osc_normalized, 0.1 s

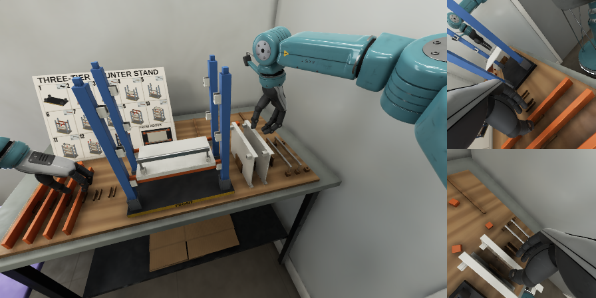R 630 -265 986, 0 45 -89, -1 -89 -45, 27, tips 16 26 124, 22 68 125, 5 68 125. L 629 281 879, 14 0 -99, 0 100 0, 26, tips 15 -26 125, 21 -67 126, 4 -67 125. Base. Head -16 38. Camera 192 -24 1279, 76 -22 -61, -27 -96 0

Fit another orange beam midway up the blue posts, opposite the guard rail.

[0.000, 0.000, 0.000, 0.000, 0.000, 0.000, 0.43, 0.000, 0.000, 0.000, 0.000, 0.000, 0.000, 0.000, 0.000, 0.000, 0.000, 0.000, -0.045, 0.000, 0.000, 0.000, 0.65, 0.000, -0.038, -0.012, -0.006, 0.025, -0.006, 0.001, 0.008, -0.008, 0.000, 0.000, 0.000, 0.000, 0.000]
